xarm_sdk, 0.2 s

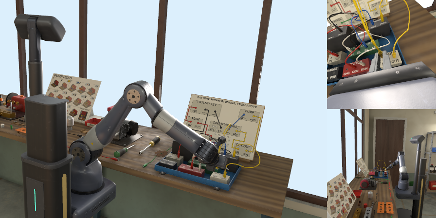R 292 -522 94, 82 -1 -57, -2 -100 0, 10. Base. Camera -975 -823 674, 88 40 -26, 43 -90 7
arm.set_servo_cartesian([292.4, -522.3, 93.5, -179.9, -55.4, -1.1])
arm.set_gripper_position(81)
base.move(0.0, 0.0, 0.0)

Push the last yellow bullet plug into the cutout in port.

arm.set_servo_cartesian([294.3, -521.2, 88.0, -179.4, -55.2, -0.9])
arm.set_gripper_position(0)
base.move(0.0, -0.2, 0.0)
